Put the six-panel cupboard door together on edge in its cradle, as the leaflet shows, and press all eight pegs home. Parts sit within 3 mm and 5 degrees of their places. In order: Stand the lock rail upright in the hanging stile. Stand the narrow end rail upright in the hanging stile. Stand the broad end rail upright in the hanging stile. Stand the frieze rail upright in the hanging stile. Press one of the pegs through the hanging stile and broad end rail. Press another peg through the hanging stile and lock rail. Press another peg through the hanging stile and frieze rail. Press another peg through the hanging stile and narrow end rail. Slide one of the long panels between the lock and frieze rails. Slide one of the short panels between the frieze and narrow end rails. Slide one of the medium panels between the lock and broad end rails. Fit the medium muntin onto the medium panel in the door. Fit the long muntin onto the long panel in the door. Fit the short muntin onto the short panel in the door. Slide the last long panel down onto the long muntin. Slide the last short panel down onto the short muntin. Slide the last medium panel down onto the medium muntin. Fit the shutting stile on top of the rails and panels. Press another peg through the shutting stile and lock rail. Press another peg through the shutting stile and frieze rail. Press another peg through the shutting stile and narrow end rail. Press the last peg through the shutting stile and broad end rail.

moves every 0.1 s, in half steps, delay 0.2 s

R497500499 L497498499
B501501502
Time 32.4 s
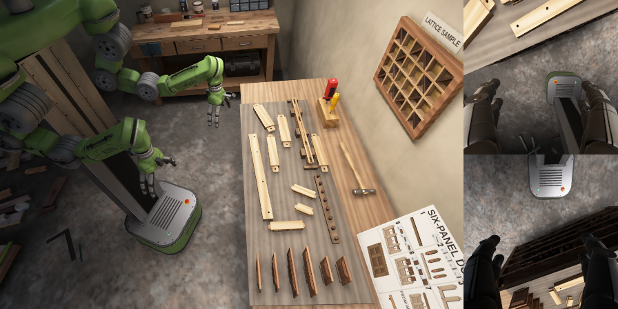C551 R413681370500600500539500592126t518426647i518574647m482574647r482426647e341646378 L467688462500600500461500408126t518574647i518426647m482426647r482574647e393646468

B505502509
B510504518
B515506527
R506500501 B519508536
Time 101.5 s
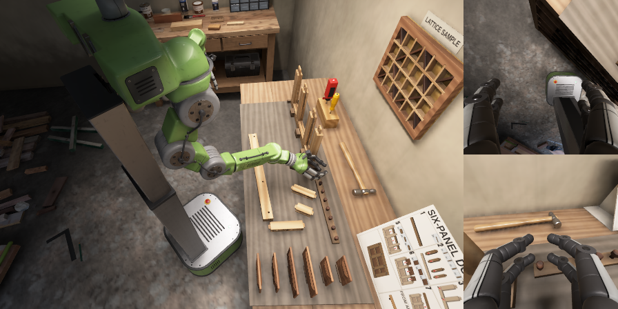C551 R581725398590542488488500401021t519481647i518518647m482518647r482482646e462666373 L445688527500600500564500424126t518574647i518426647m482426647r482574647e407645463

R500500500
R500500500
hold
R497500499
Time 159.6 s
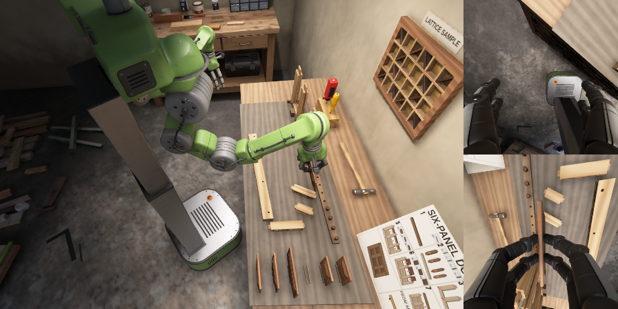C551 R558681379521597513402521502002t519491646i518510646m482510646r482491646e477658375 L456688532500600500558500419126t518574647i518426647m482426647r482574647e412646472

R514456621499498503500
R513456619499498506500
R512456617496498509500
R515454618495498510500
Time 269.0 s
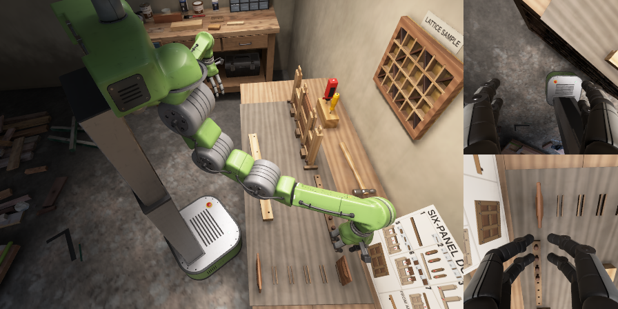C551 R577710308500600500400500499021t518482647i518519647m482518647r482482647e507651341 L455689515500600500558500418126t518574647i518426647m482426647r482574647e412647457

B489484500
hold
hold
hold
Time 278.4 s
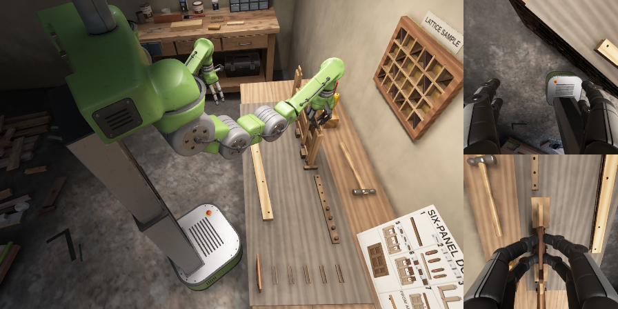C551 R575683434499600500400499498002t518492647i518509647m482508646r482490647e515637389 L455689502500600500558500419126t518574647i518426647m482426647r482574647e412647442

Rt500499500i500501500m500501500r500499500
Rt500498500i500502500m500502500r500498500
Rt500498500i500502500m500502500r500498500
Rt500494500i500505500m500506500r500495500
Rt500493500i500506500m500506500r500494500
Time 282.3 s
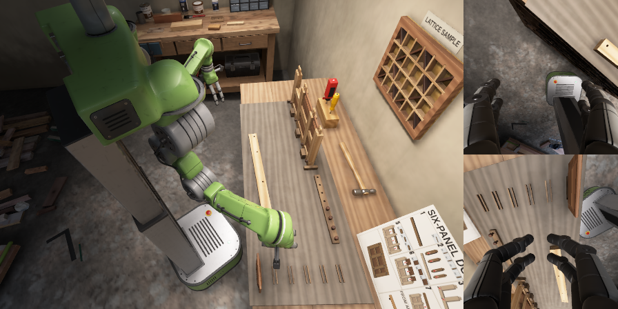C551 R519700311515597517402513511021t518481647i518518646m482518647r482482647e456663350 L455688502500600500558500419126t518574647i518426647m482426647r482574647e412647442

R449538449481488514500
R468528468486492511500
R483516485
hold
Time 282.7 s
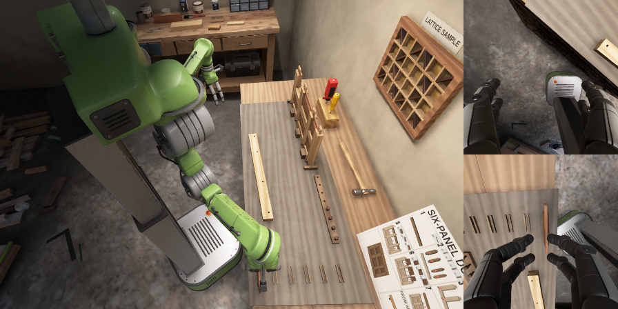C551 R504708296503600504400503501021t518481647i518518646m482518647r482482647e456664352 L455688502500600500558500419126t518574647i518426647m482426647r482574647e412647442

hold
hold
hold
hold
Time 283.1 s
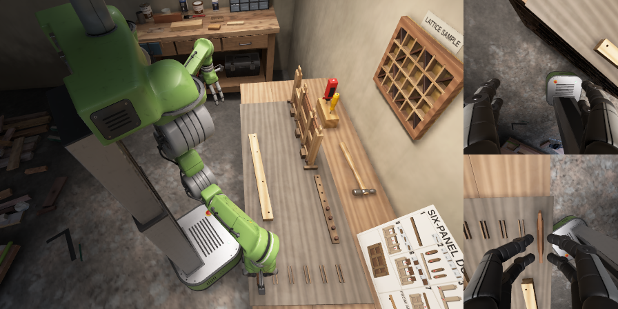C551 R502710294500600501400500499021t518481647i518518646m482518647r482482647e456664352 L455688502500600500558500419126t518574647i518426647m482426647r482574647e412647442

Re492454510
R498500501
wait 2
R499500498
R499502498e502512499
R500514500e498518501
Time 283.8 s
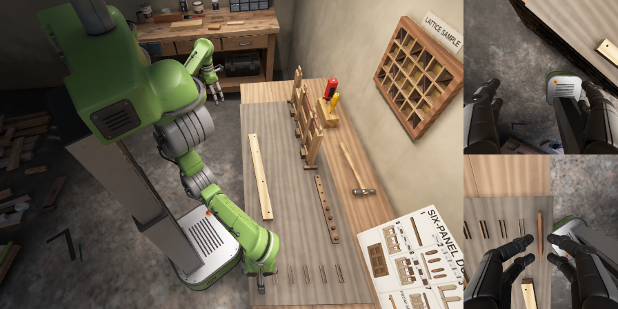C551 R502710294500600501400500499021t518481647i518518646m482518647r482482647e455664353 L455688502500600500558500419126t518574647i518426647m482426647r482574647e412647442

R500526500e498514504
R500534500
R500536500497500499500
R499530498
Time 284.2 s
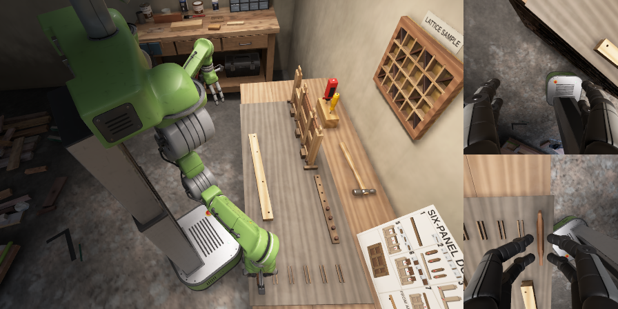C551 R502712294500600500400500499021t518481647i518518646m482518647r482482647e455667353 L455688502500600500558500419126t518574647i518426647m482426647r482574647e412648442

R499522498
R499512498
hold
hold
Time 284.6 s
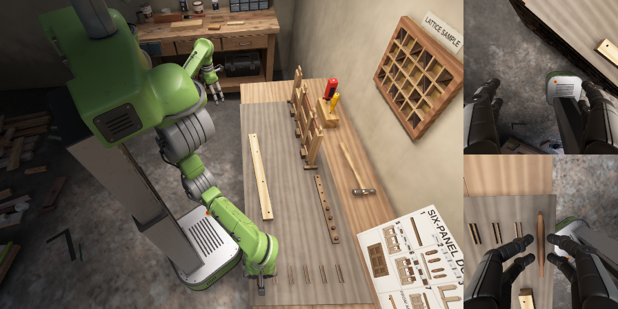C551 R503720294500600500400500499021t518481647i518518646m482518647r482482647e455669353 L455688502500600500558500419126t518574647i518426647m482426647r482574647e412648442

R498498501t500503500i500498500m500496500r500503500
Rt500505500i500496500m500494500r500506500
Rt500505500i500496500
Rt500505500i500496500m500494500r500506500
Rt500505500i500496500m500494500r500506500
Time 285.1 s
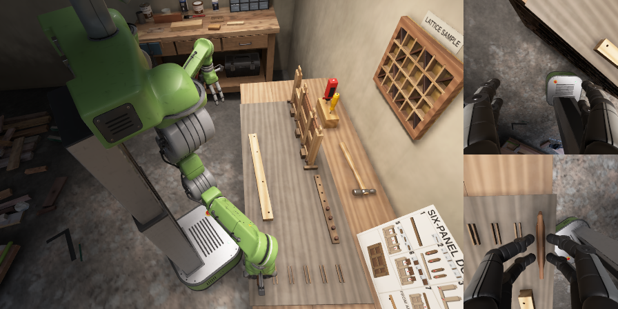C551 R502721294500600499400500499017t518484647i518517646m482515647r482484647e454669354 L455688502500600500558500419126t518574647i518426647m482426647r482574647e412648442

Rt500505500i500496500m500494500r500506500
Rt500505500i500495500m500499499r500501499
Rt500499500i500495500
Rt500502499i500497499m500493498r500506498
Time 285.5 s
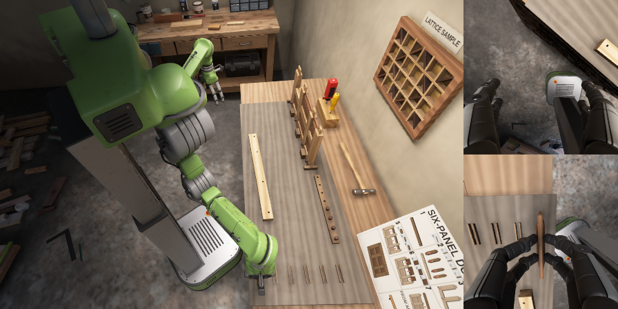C551 R503720294500600499400500499006t518490647i518512646m482511648r482490648e454669354 L455688502500600500558500419126t518574647i518426647m482426647r482574647e412648442

Rt500507497i500493497m500487496r500512496
Rt500512495i500488494m500484493r500517493
Rt500512495i500486493m500483492r500518492
hold
Rt500510495m500483492
R499490498
R499476498
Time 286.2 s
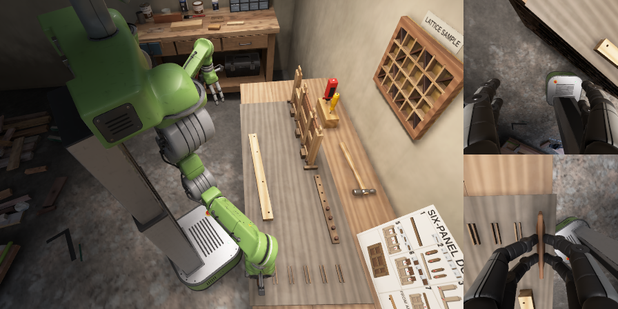C551 R502720294500600499400500499002t518491647i518510646m482509647r482491647e454669354 L455688502500600500558500419126t518574647i518426647m482426647r482574647e412648442

R499454498
R500438500
R498432501
R499438498
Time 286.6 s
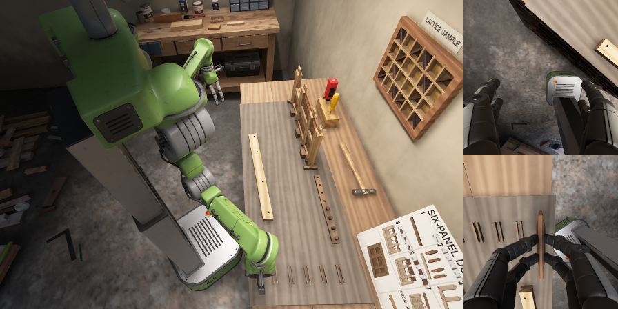C551 R503715294500600499400500499002t518492646i518510646m482509647r482491647e455668353 L455688502500600500558500419126t518574647i518426647m482426647r482574647e412648442

R499464498
hold
hold
hold
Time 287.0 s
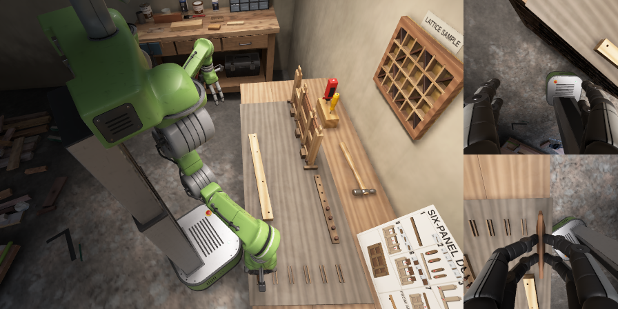C551 R502703294500600499400500499002t518492646i518510646m482509647r482491647e456663352 L455688502500600500558500419126t518574647i518426647m482426647r482574647e412648442

R499498498 B502504500
B506512500
B510521500
B513530500
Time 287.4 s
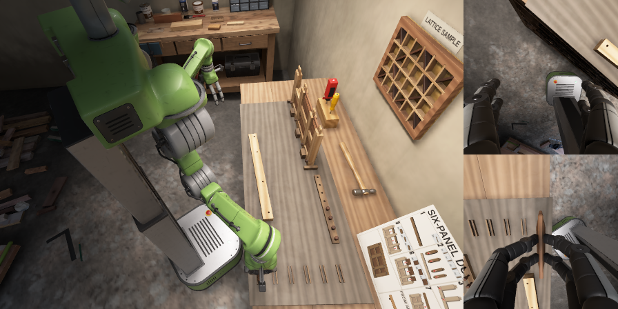C551 R503703295500600500400500499002t518492646i518510646m482509647r482491647e456662352 L455688502500600500558500419126t518574647i518426647m482426647r482574647e412648443

B517538500
B521545500
B524550500
B525555500
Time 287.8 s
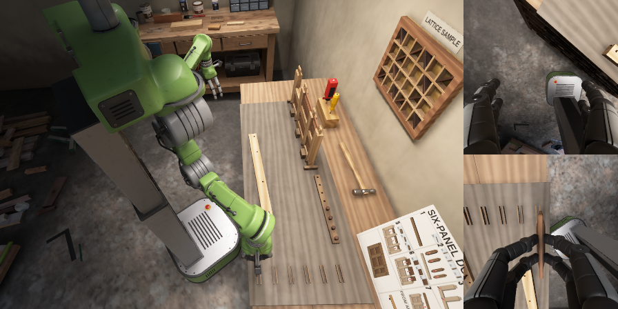C551 R500703308500600500400500499002t518492646i518510646m482509647r482491647e453662366 L453688515500600500558500418126t518574647i518426647m482426647r482574647e409648456

B527558500
B528560500
B528561500
B528561500
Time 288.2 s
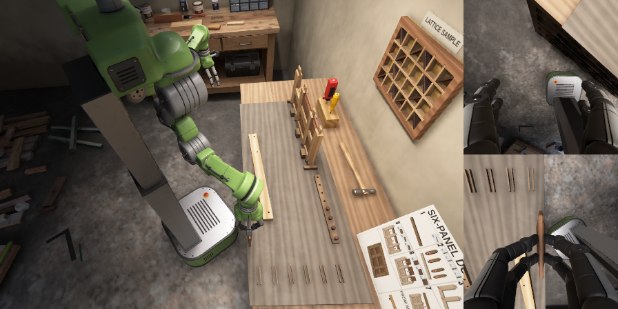C551 R495703334500600500400500499002t518492646i518510646m482509647r482491647e449662391 L448688541500600500558500419126t518574647i518426647m482426647r482574647e405648482

B527560500
B526556500
B524551500
B522547500
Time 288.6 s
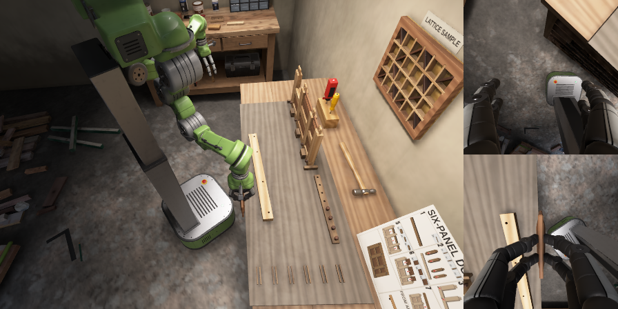C551 R490703363500600499400500499002t518492646i518510646m482509647r482491647e443662420 L442689571500600500558500419126t518574647i518426647m482426647r482574647e399648511

B518540500
B515532500
B511524501
B508516500
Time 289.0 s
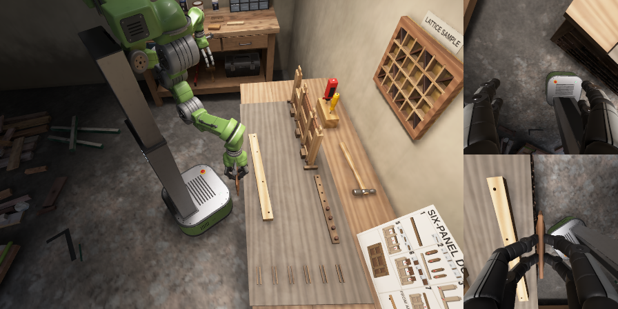C551 R485703386500600499400500499002t518492646i518510646m482509647r482491647e439662443 L438689594500600500558500419126t518574647i518426647m482426647r482574647e395648533

B503508500
hold
hold
hold
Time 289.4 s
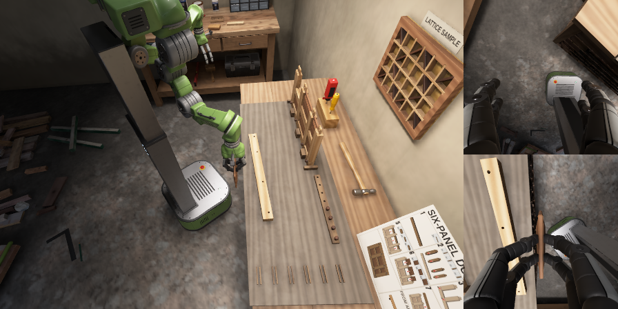C551 R484703395500600499400500499002t518492646i518510646m482509647r482491647e437662451 L436689602500600500558500419126t518574647i518426647m482426647r482574647e393648542

hold
hold
hold
Ri500485493m500484493r500516493
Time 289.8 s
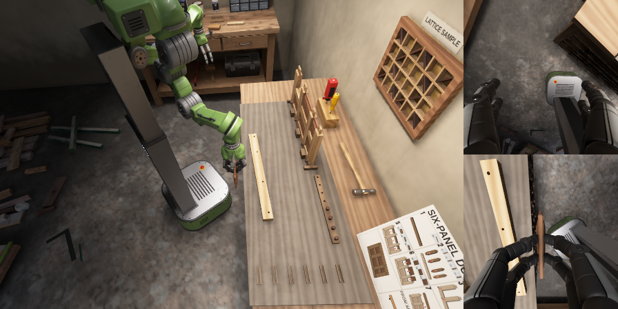C551 R484703393500600500400500499002t518492646i518510646m482509647r482491647e437662451 L436688601500600500558500419126t518574647i518426647m482426647r482574647e393648542

hold
hold
R513500506
R532500520
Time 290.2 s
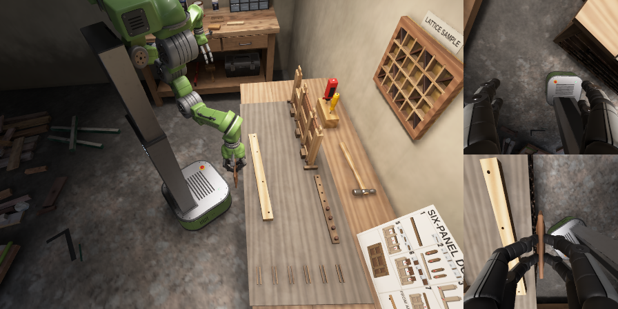C551 R484703394500600499400500499002t518492646i518510646m482509647r482491647e437662451 L436689602500600500558500419126t518574647i518426647m482426647r482574647e393648542

R554500537501500497500
R575498552503500493500
R585496565505502490500e510506486
R589490570508502486500e511504488
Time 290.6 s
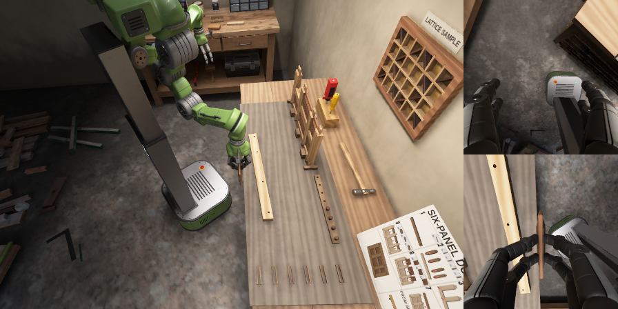C551 R491703398501600499400501499002t518492646i518510646m482509647r482491647e438663450 L436688601500600500558500419126t518574647i518426647m482426647r482574647e393648542

R587484575508502486500e520510487 Le500498500
R583478580508502486500
R578470583506502487500
R575464585505500490500
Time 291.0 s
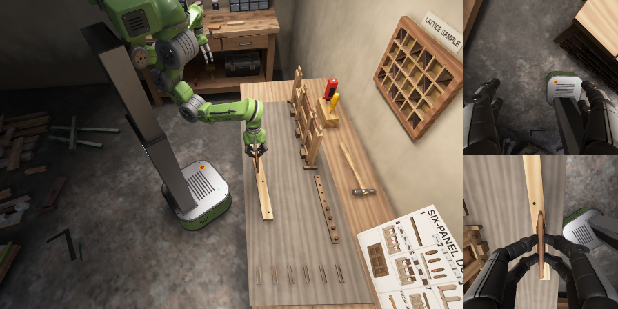C551 R510702414508600503400508500002t518492646i518510646m482509647r482491647e441665447 L436688601500600500558500419126t518574647i518426647m482426647r482574647e393648542

R570462588505500492500
R567458588e549480500
R564452590503500498500
R559448590503500501500
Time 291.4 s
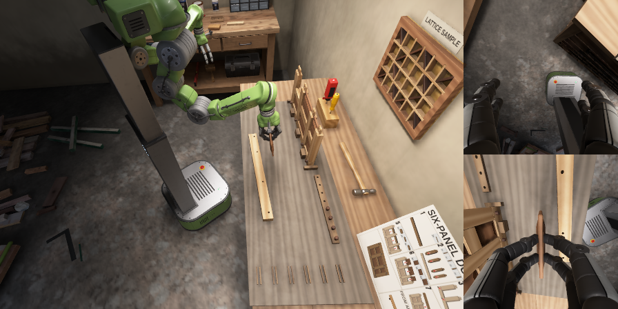C551 R527695433515599506401515501002t518492646i518510646m482509647r482491647e450665445 L436688601500600500558500419126t518574647i518426647m482426647r482574647e393648542

R555446591501500502500
R554444594499500503500
R551442593499498506500
R548442592498498508500
